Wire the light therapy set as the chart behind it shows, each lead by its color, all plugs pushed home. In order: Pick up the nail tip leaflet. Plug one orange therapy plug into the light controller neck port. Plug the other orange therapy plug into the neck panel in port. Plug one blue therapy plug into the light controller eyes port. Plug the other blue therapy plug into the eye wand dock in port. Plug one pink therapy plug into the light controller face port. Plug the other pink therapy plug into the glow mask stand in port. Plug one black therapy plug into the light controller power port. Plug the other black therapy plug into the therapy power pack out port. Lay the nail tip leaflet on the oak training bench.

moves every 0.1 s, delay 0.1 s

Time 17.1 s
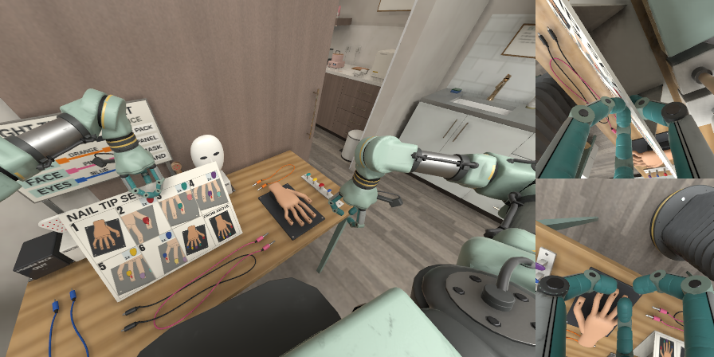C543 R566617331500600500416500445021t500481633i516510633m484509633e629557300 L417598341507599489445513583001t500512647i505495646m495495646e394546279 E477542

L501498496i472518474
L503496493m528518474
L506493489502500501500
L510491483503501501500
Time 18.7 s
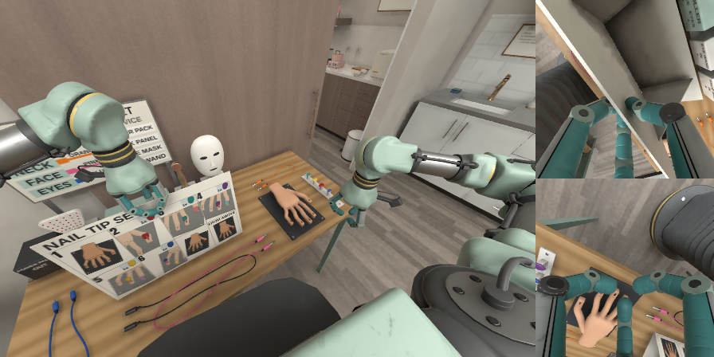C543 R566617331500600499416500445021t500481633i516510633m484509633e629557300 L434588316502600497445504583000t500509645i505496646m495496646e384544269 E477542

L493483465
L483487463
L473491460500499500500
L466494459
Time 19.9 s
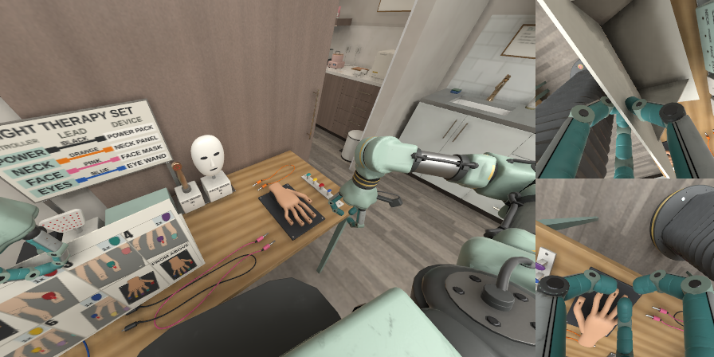C542 R566617332500600500416500445021t500481633i516510633m484509633e629557300 L406581280501600500440501580000t500509645i505496646m495496646e363542227 E477542

R500499499 L455498466501495502500
L455498466501496502500
L456498467502496501500
L459498469502496502500
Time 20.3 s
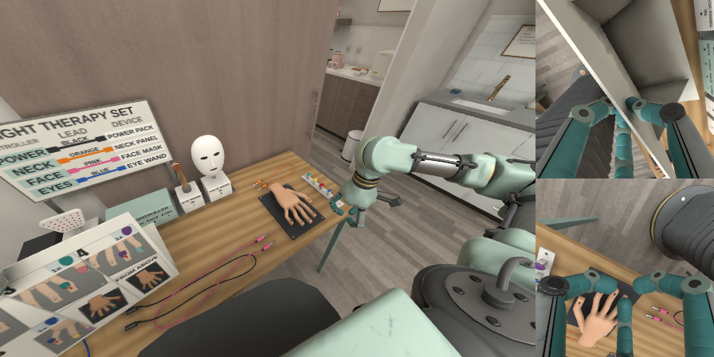C542 R566617332500600500417500445021t500481633i516510633m484509633e629557300 L390581269500600501436499576000t500509645i505496646m495496646e361543208 E477542

L465499473
L474498479501497502500
L482498486
L490498492
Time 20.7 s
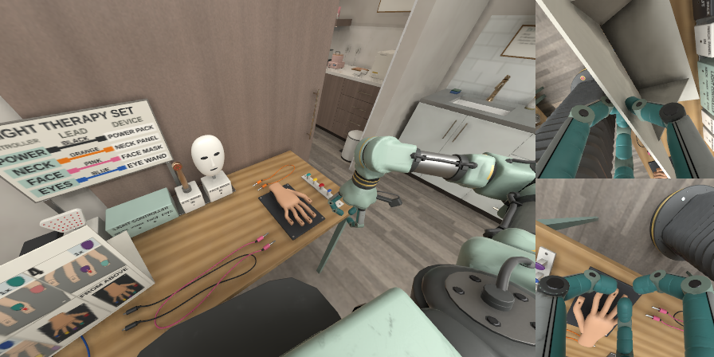C542 R566617332500600500416500445021t500481633i516510633m484509633e629557301 L377581260498600503433497574000t500509645i505496646m495496646e362546194 E477542

hold
hold
hold
hold
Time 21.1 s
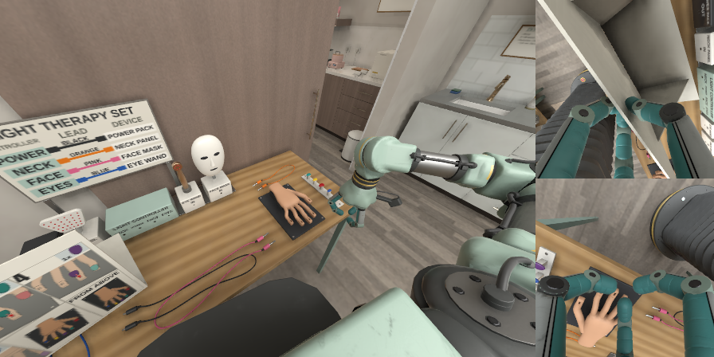C542 R566617332500600500416500445021t500481633i516510633m484509633e629557301 L374581258498600503432496573000t500509645i505496646m495496646e363546192 E477542

hold
L502497499
L502497500
hold
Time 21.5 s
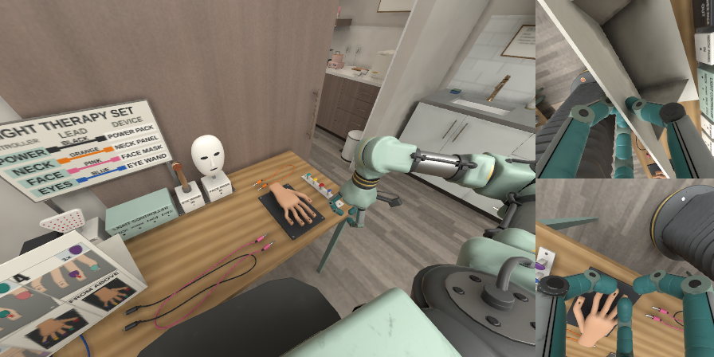C542 R566617332500600500417500445021t500481633i516510633m484509633e629557301 L374581258498600503432496573000t500509645i505496646m495496646e363546192 E477542

hold
hold
R502500500500498500500
R504501501500495500500
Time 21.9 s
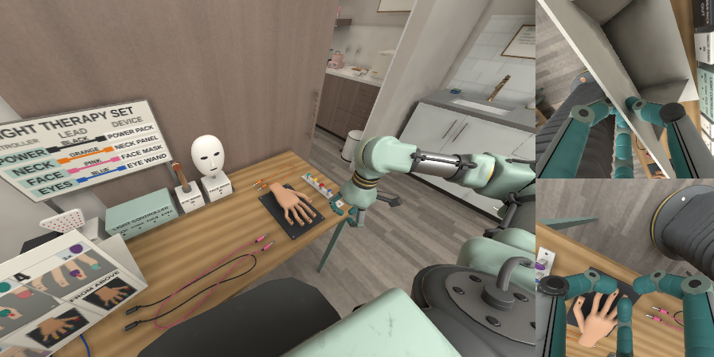C542 R566617332500600500416500445021t500481633i516510633m484509633e629557301 L374581258498600503432496573000t500509645i505496646m495496646e362546192 E477542

R507502504501489500500
R510504506501484501500
R512505507501481501500
R513506508501479501500
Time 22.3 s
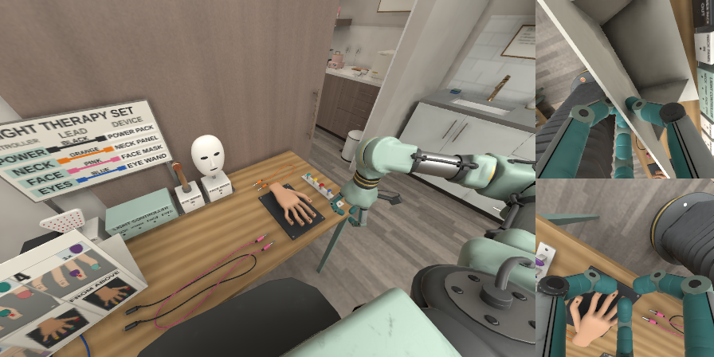C542 R568618333500600500423500437021t500481633i516510633m484509633e630556300 L374581258498600503432496573000t500509645i505496646m495496646e363546192 E477542

R513506508501478500500
R513506509502478500500
R513506509502478501500
R513506509501478501500
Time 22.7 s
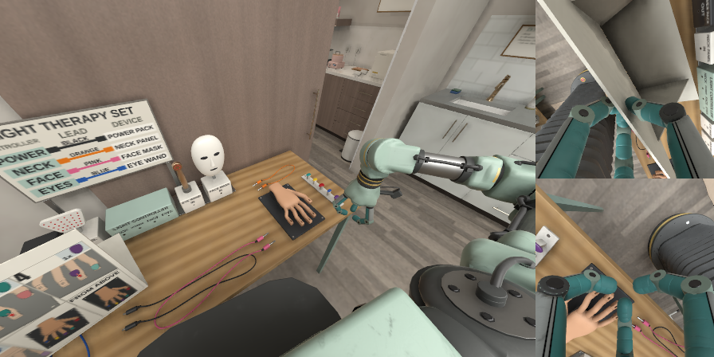C542 R572620336499600501441500419021t500481633i516510633m484509633e631556297 L374581258498600503432496573000t500509645i505496646m495496646e362546192 E477542

R514506508501478501500
R514506509501478501500
R514506509502478501500
R513506509501478501500
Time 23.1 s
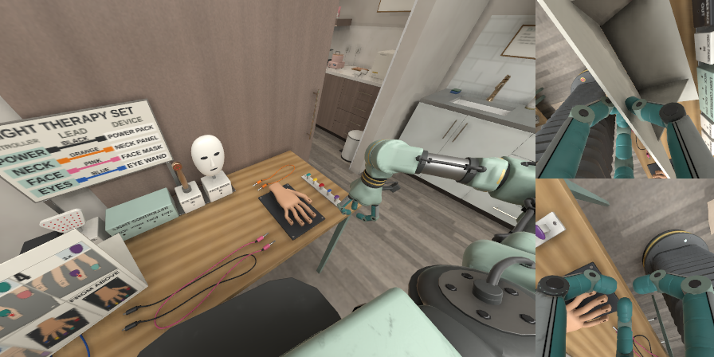C542 R576623340498600502464501407021t500481633i516510633m484509633e632555295 L374581258498600503432496573000t500509645i505496646m495496646e362546192 E477542

R513506508501478501500
R513506508501478501500
R514506508501478501500
R513506509501478501500
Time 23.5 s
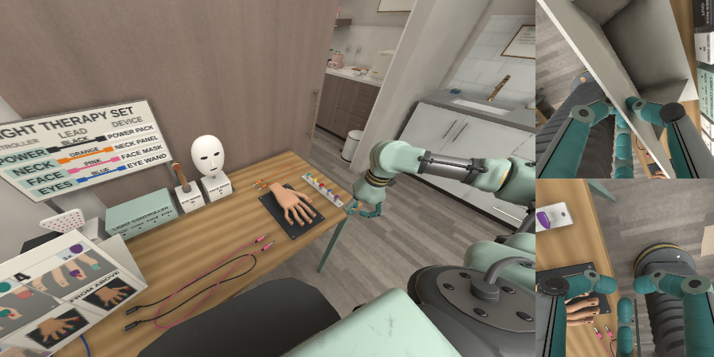C542 R581625343496600502489501401021t500481633i516510633m484509633e633554294 L374581258498600503432496573000t500509645i505496646m495496646e362546192 E477542

R513506509501478501500
R513506509501478501500
R513505508501478501500
R512505508500480501500
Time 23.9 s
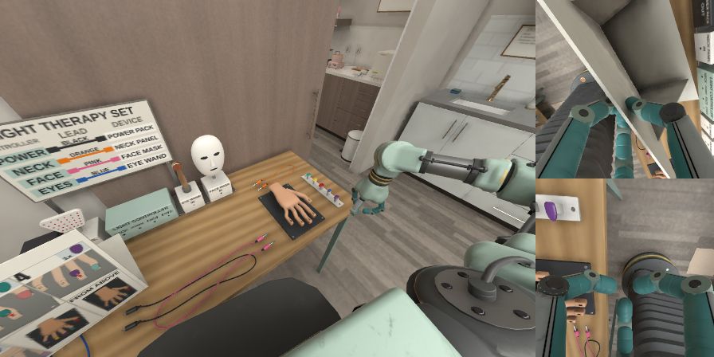C542 R585628346494600501515502401021t500481633i516510633m484509633e633554293 L374581259498600503432496573000t500509645i505496646m495496646e362546192 E477542

R509504506500484501500
R507503504500489501500
R504501501501494500500
hold
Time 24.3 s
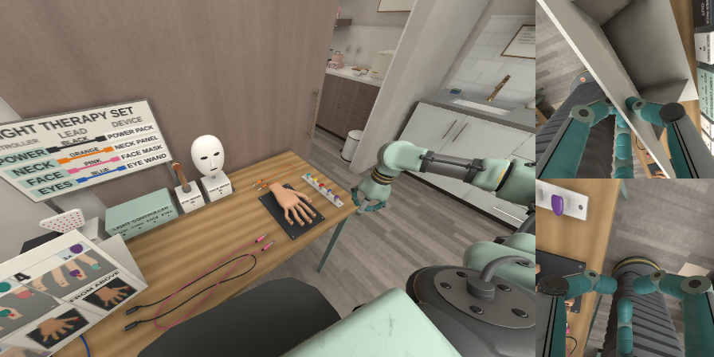C542 R588629349493600500535502406021t500481633i516510633m484509633e633554293 L374581258498600503432496573000t500509645i505496646m495496646e362546192 E477542

hold
R500498499500500500500
hold
hold
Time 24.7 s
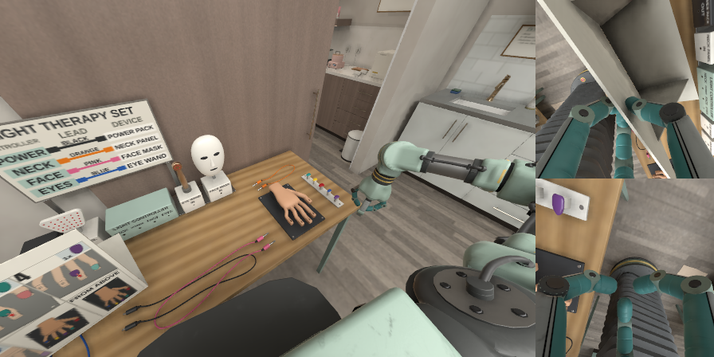C542 R589630349493600500537503407021t500481633i516510633m484509633e633554293 L374581258498600503432496573000t500509645i505496646m495496646e362546192 E477542

hold
B500499506
B499496517
B499493531
B499490544
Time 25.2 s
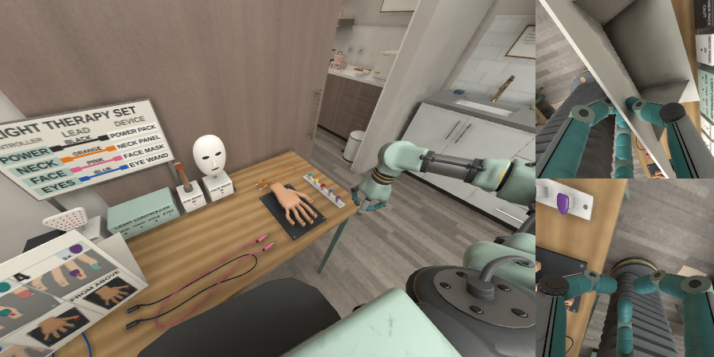C542 R589629349493600500537503407021t500481633i516510633m484509633e634554293 L374581259498600503432496573000t500509645i505496646m495496646e363546192 E477542

B499487555
B498485565
B498483572
B498482579
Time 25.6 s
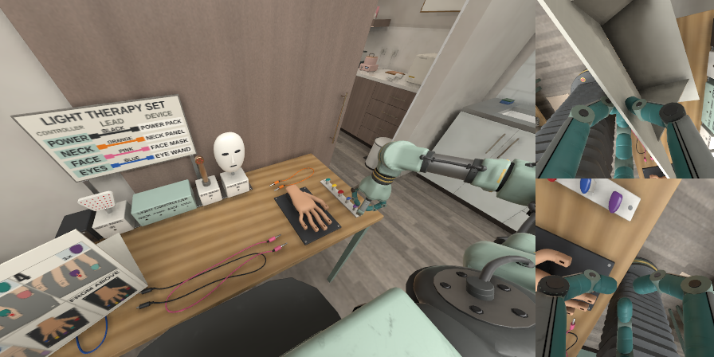C542 R589629349493600500537503407021t500481633i516510633m484509633e633554293 L374581258498600503432496573000t500509645i505496646m495496646e363546192 E477542

B498481582
B498481584
B498482583
B498482580
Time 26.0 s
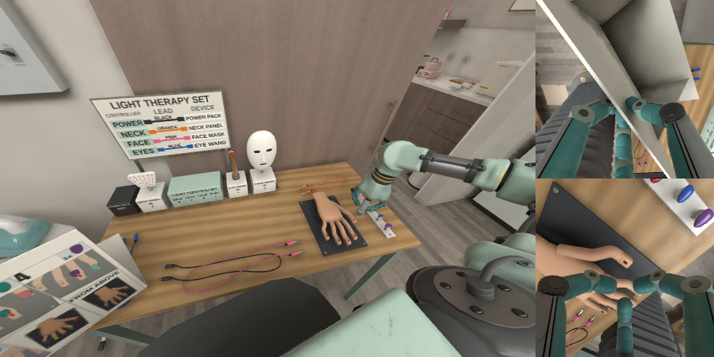C542 R589629349493600500537503407021t500481633i516510633m484509633e633554294 L374581259498600503432496573000t500509645i505496646m495496646e362546192 E477542

B498483574
B498485566
B499487557
B499489547
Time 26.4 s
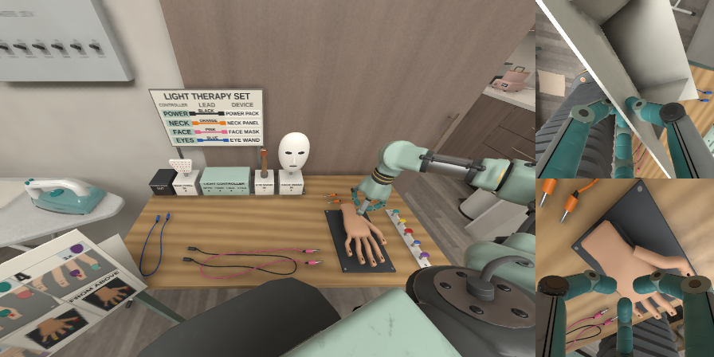C542 R588630349493600500537503407021t500481633i516510633m484509633e633555294 L374581259498600503432496573000t500509645i505496646m495496646e362546192 E477542

R500499499 B499492535
B499496521
hold
hold
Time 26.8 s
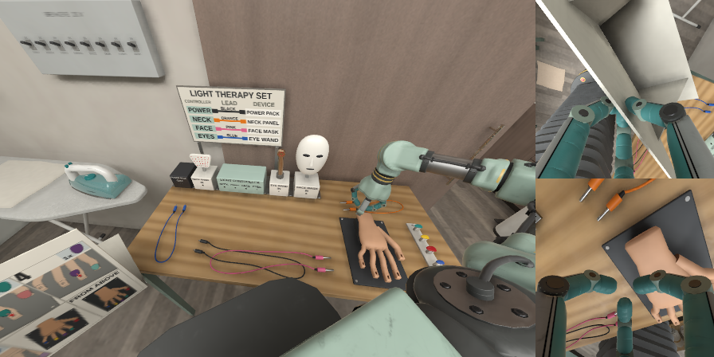C542 R588630349493600500537503407021t500481633i516510633m484509633e633555293 L374581258498600503432496573000t500509645i505496646m495496646e362546192 E477542

hold
hold
hold
hold
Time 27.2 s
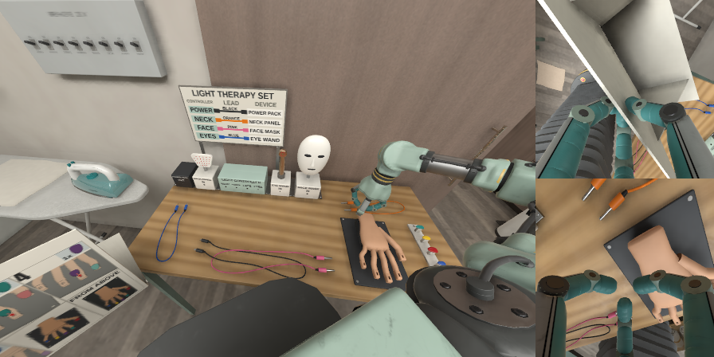C542 R589630349493600500537503407021t500481633i516510633m484509633e633554293 L374581259498600503432496573000t500509645i505496646m495496646e363546192 E477542

E490505
E470515
E452524
E451525
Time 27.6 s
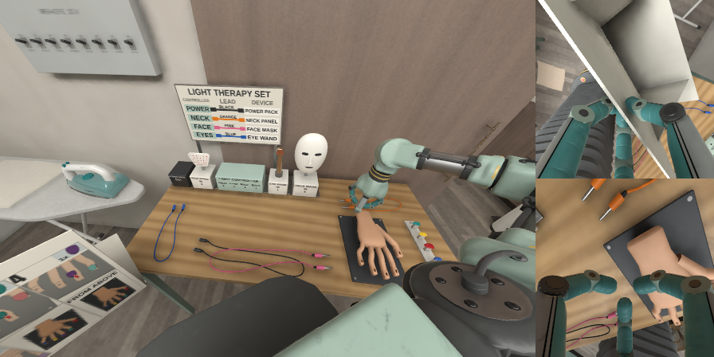C543 R585629352493600500540503408021t500481633i516510633m484509633e631554297 L373580255498600503430496571000t500509645i505496646m495496646e363546188 E475543

hold
hold
Li473518474m527518474
Li474518474m526518474
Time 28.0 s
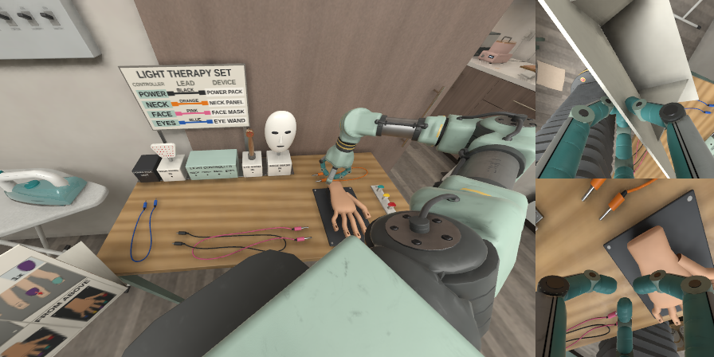C548 R563627365493600499554503416021t500481633i516510633m484509633e618552319 L371578234497600502419496558000t500509645i505496646m495496646e372544166 E465548

hold
Li475518474m525518474
Li476518474m524518474
R501500502 Li475518474m525518474
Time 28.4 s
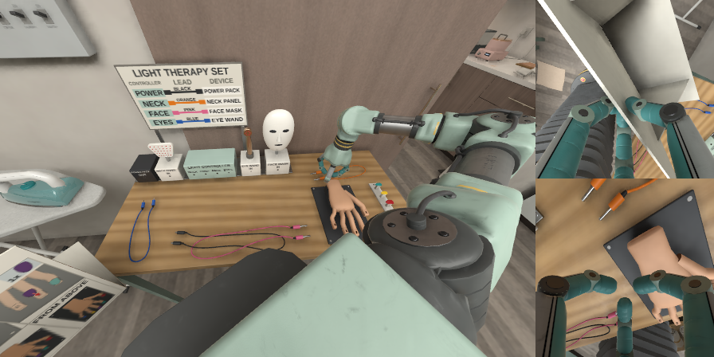C548 R562627365493600499555503417021t500481633i516510633m484509633e617552319 L370578233497600502419496558000t500509645i505496645m495496645e372544166 E465548

R502502507
R504507518 Li474518475m526518475
R506512531
R508517542 Li473518475m527518475
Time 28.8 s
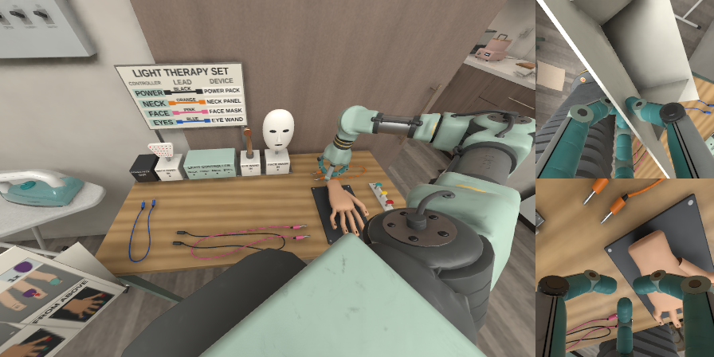C548 R563628368493600499555503417021t500481633i516510633m484509633e616553320 L370578233497600502419496558000t500509645i505496645m495496645e372544166 E465548

R509520550
R510521552
R509520551
R508517545
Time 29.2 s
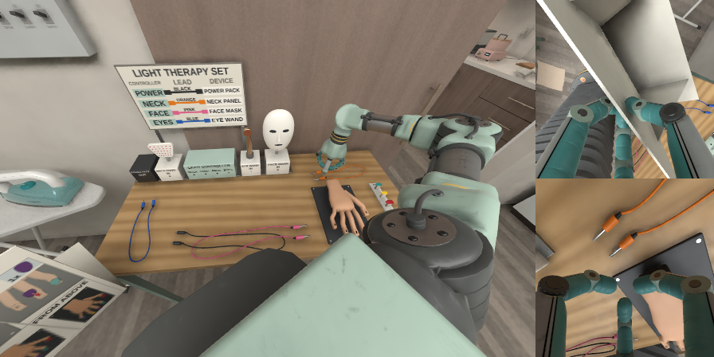C548 R565635383493600498555502417021t500481633i516510633m484509633e609560328 L370578233497600502419496558000t500509645i505496645m495495645e372544166 E465548

R506512534 Li472518475m528518475
R505507521
R503503510
hold
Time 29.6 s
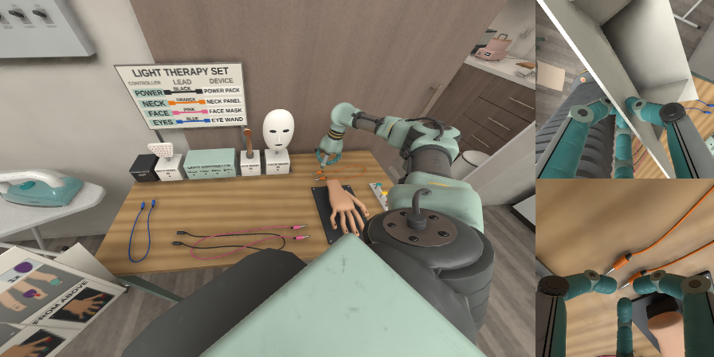C548 R568640396493600498555502417021t500481633i516510633m484509633e600566334 L371578233497600502419496558000t500509645i505496645m495495645e372544165 E465548

hold
hold
hold
hold
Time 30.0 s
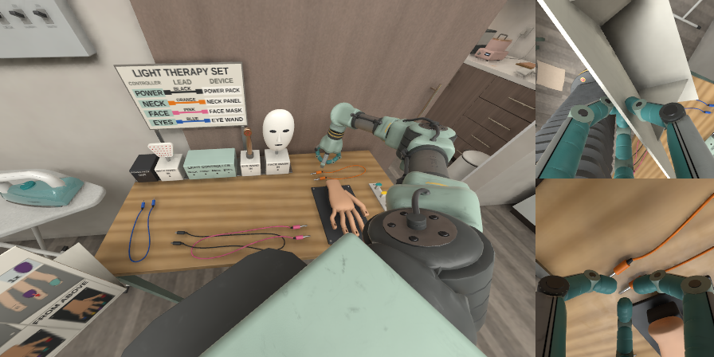C548 R568641397493600499555503417021t500481633i516510633m484509633e599566335 L371578233497600502419496558000t500509645i505496645m495495645e372544165 E465548

hold
hold
R501498500
hold
hold
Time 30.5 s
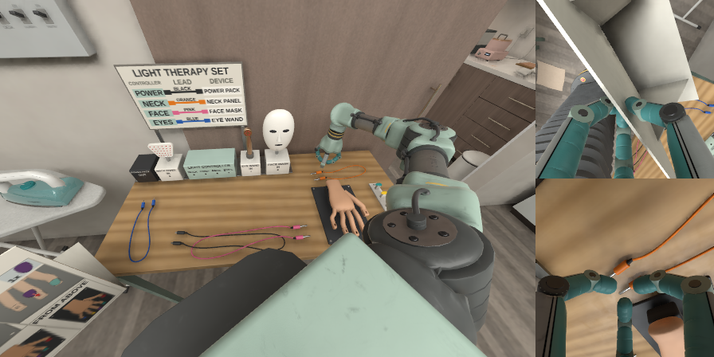C548 R568641398493600499555503417021t500481633i516510633m484509633e599566335 L371578233497600502419496558000t500509645i505496645m495495645e372544165 E465548

hold
R502504499t500503500i497498500m502499500
R504511500501499500500t500504498i496497497m505497497
R507520501501497500500t500503500i498498500m502499500
R508526502501496500500t500503498i495497497m505497497
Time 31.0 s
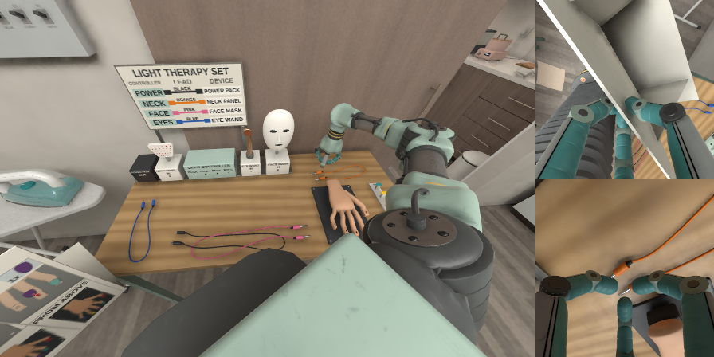C548 R569642398493600499555503417017t500484632i514508632m486508632e599567335 L371578233497600502419496558000t500509645i505496645m495495645e372544165 E465548

R508529502500496500500t500499501i501501501m499500501
R506528501500497500500t500499501i500501501
R504524500
R503518499m499501501
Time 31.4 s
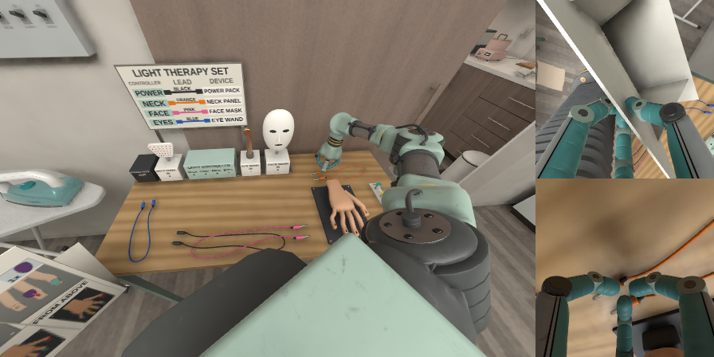C548 R571652399493600499559503419013t500485632i513507631m487507632e596571335 L371578233497600502419496558000t500509645i505496645m495495645e372544165 E465548

R501512499
R500506499
hold
R500501499i501500501
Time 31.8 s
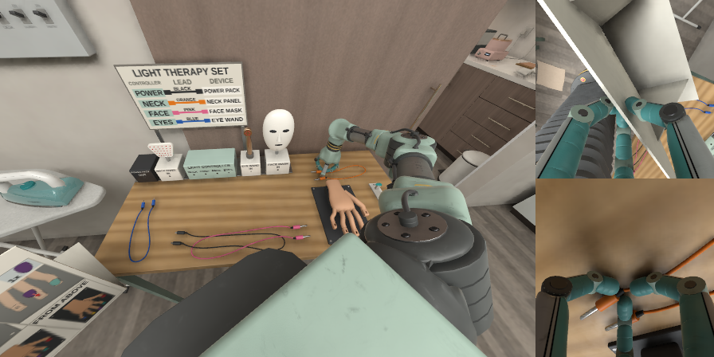C548 R572657399493600499559503420014t500484633i512508632m487508633e595574336 L371578233497600502419496558000t500509645i505496645m495495645e372544165 E465548

hold
Ri502500502
hold
hold
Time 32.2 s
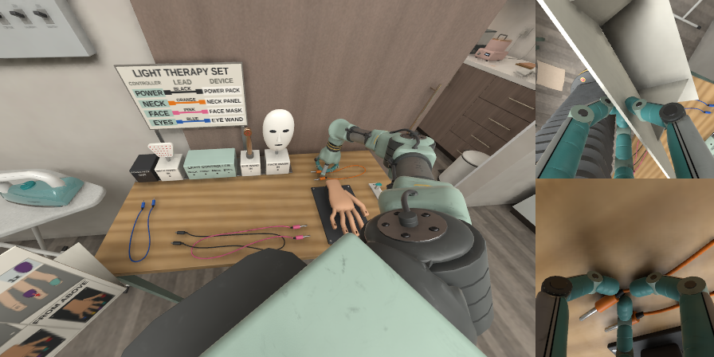C548 R572657399494600499559503420014t500484633i512508631m487508633e595574336 L371578233497600502419496558000t500509645i505496645m495495645e372544166 E465548

R499502499i503500503
R499504499
hold
Ri503500504
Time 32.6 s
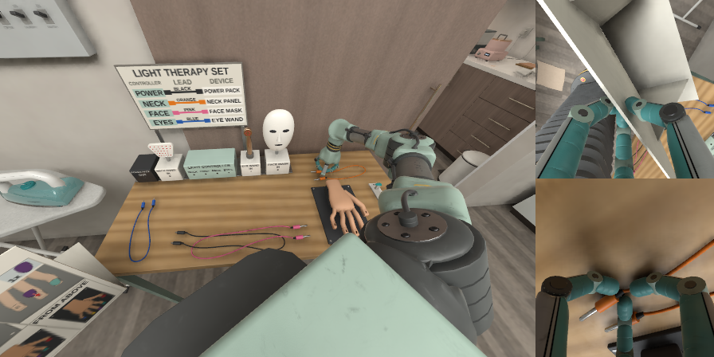C548 R572657399494600499559503419014t500484633i512508631m487508633e595575336 L371578233497600502419496558000t500509645i505496645m495495645e372544166 E465548

Ri504500504
Ri504500505
hold
Ri505500505
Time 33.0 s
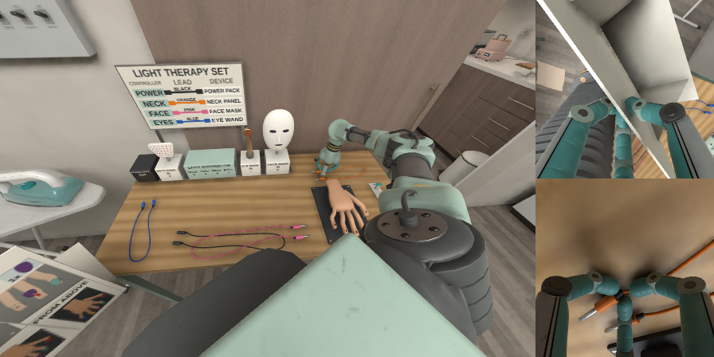C548 R572657400494600499559503419014t500484633i512508631m487508633e594575337 L370578233497600502419496558000t500509645i505496645m495495645e372544166 E465548

Rt500505500i498498503m504497500
Ri498498502
Rt500505500i502500502m504497500
Rt500505500i503501501m505498500
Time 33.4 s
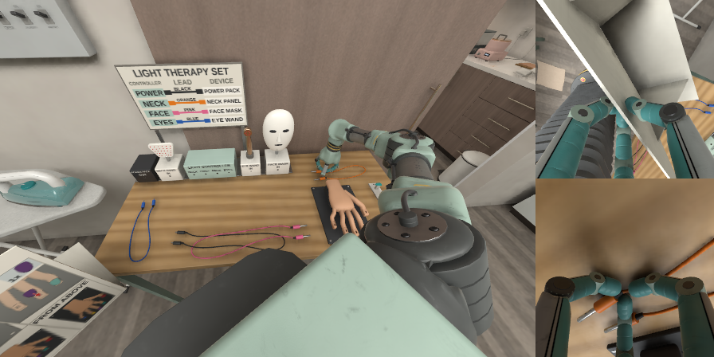C548 R572657400494600499559503419009t500488633i511507631m489506633e594575337 L370578233497600502419496558000t500509645i505496645m495495645e372544166 E465548

Rt500500499i501500501m501500499
Rt500502498i498497500m503498497
Rt500504497i494495498m506496495
Rt500505497i493495498m507495495
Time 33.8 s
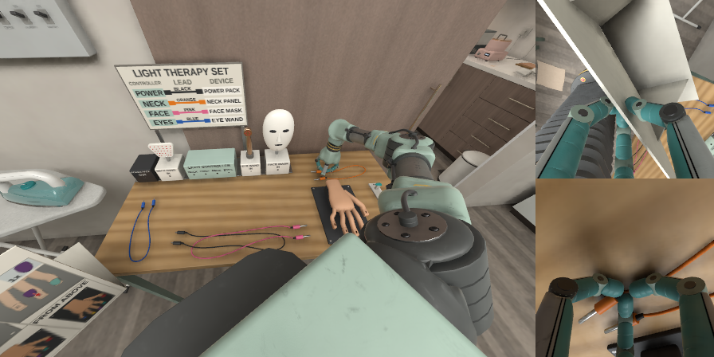C548 R572658400494600499559503419007t500490632i511508630m491506632e594575336 L370578233497600502419496558000t500509645i505496645m495495645e372544166 E465548

hold
R498502498i495496498m506496496
Rt500503498i497497499m504498497
hold
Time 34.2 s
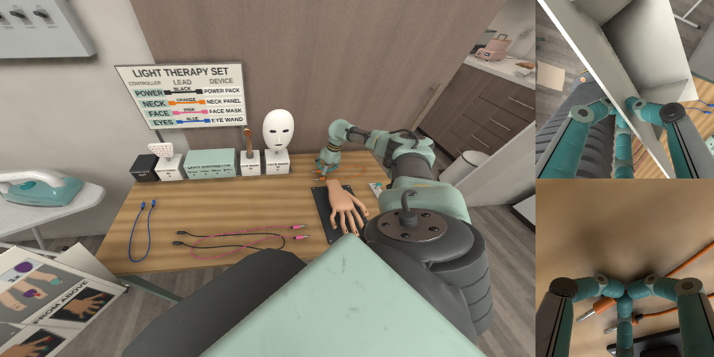C548 R572658400494600499559503420005t500490632i509507630m491505632e594575336 L370578233497600502419496558000t500509645i505496645m495495645e372544166 E465548

hold
R498500498
R498498498
R497492497
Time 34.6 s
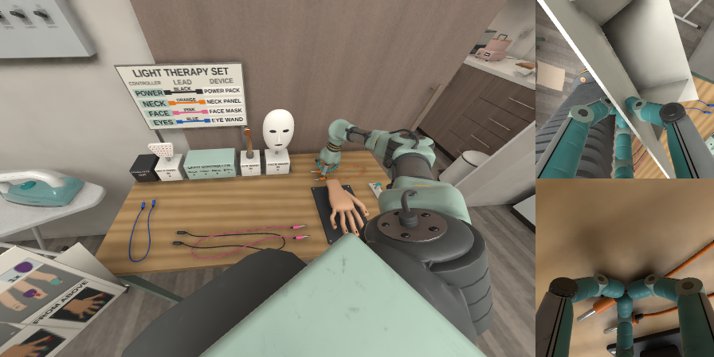C548 R572658399494600499559503420005t500490632i510507630m491505632e595575336 L370578233497600502419496558000t500509645i505496645m495495645e372544166 E465548

R497485496500502501500
R495476493501505500500m505496496
R493471488501510500500t500504498i497498498m506496496
R487469480500514499500i496497498
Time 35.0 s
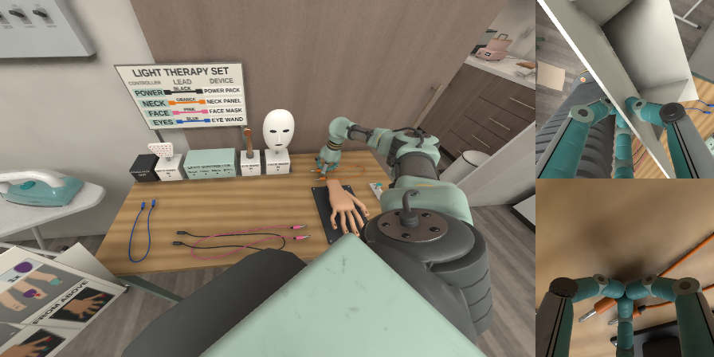C548 R571654398493600499558503418003t500491632i508505630m492506632e597572335 L371578233497600502419496558000t500509645i505496645m495495645e372544165 E465548

R483470473500517499500m507495495
R476474467499519499500t500502499i499499500m504496497
R473478462499521499500t500503499
R470482459499522499500m505496497
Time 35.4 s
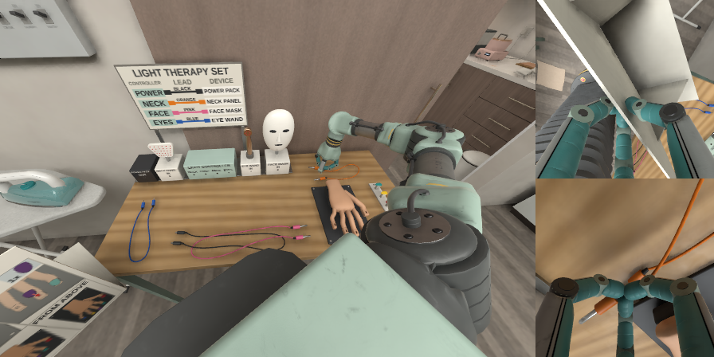C548 R565644391495600501542503409001t500491632i507504630m492506632e603566332 L371578233497600502419496558000t500509645i505496645m495495645e372544165 E465548

R469483457499523498500
R468485457499523498500
R466486458499523498500
R463490461499523499500e491499508
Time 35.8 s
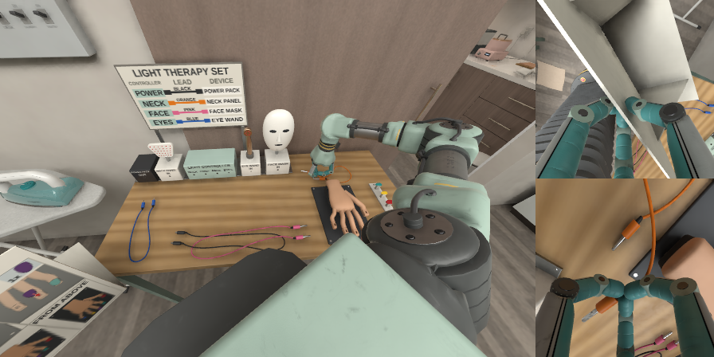C548 R555639377497600502517502402001t500491633i507504630m492506633e607562329 L371578233497600502419496558000t500509645i505496645m495495645e372544165 E465548

R460493464499523499500
R458497467498522499500
R456498468498522499500
R455499468498523499500
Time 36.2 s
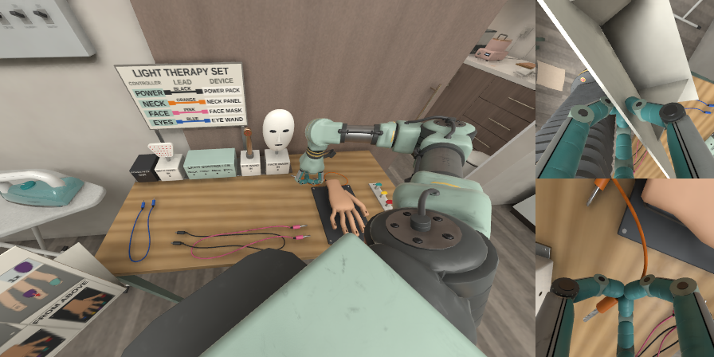C548 R542636364499600502491501400001t500491633i507504630m493506633e604563332 L371578233497600502419496558000t500509645i505496645m495495645e372544166 E465548

R455499468499523499500
R455499469499523499500
R456499469498522499500
R456499469498522499500
